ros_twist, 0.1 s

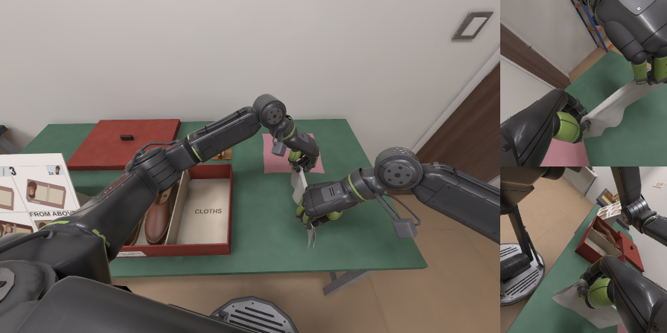R 344 -80 152, 0 0 -100, -24 97 0, 0, tips 16 44 122, 21 57 126, 4 55 125, -13 49 121, -28 51 109. L 512 -33 153, 1 -1 -100, -23 97 -1, 0, tips 17 -42 122, 20 -57 124, 4 -49 125, -12 -49 121, -27 -52 109. Base. Head 14 49. Camera 99 16 619, 63 16 -76, 25 -97 0

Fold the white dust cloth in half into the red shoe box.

right_twist: {linear: {x: -0.030, y: 0.246, z: 0.008}, angular: {x: 0.01, y: -0.03, z: 0.06}}
right_gripper: {position: 0.000}
right_thumb: {thumb_x: 0.000, thumb_y: 0.000, thumb_z: 0.000}
right_index: {index_x: 0.000, index_y: 0.000, index_z: 0.000}
right_middle: {middle_x: 0.000, middle_y: 0.000, middle_z: 0.000}
right_ring: {ring_x: 0.000, ring_y: 0.000, ring_z: 0.000}
right_little: {little_x: 0.000, little_y: 0.000, little_z: 0.000}
left_twist: {linear: {x: -0.024, y: 0.245, z: 0.011}, angular: {x: -0.03, y: 0.05, z: 0.14}}
left_gripper: {position: 0.001}
left_thumb: {thumb_x: 0.000, thumb_y: 0.000, thumb_z: 0.000}
left_index: {index_x: 0.000, index_y: 0.000, index_z: 0.000}
left_middle: {middle_x: 0.000, middle_y: 0.000, middle_z: 0.000}
left_ring: {ring_x: 0.000, ring_y: 0.000, ring_z: 0.000}
left_little: {little_x: 0.000, little_y: 0.000, little_z: 0.000}
cmd_vel: {linear: {x: 0.000, y: 0.000}, angular: {z: 0.00}}
head: {pan: 0.00, tilt: 0.00}
